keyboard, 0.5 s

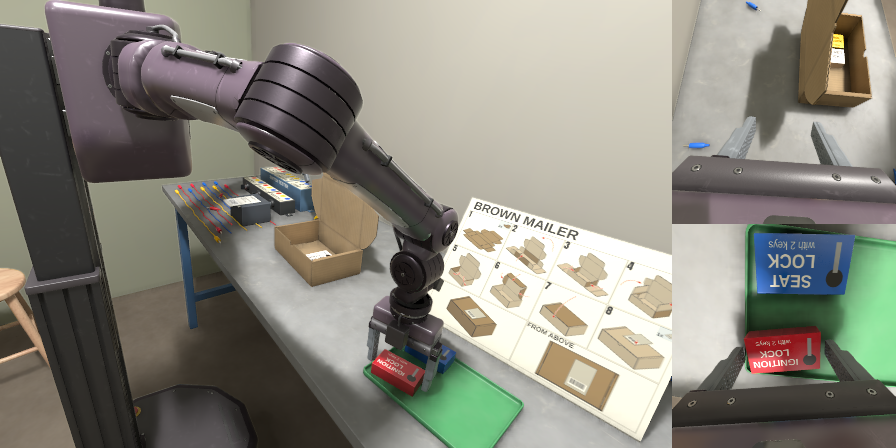R 145 475 487, 0 100 0, 80 0 -60, 99. L -43 319 1174, 31 80 -52, -85 -2 -52, 68. Base. Camera 1303, 3 38 92, 100 -7 0

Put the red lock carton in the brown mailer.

R> r7 w1 x18
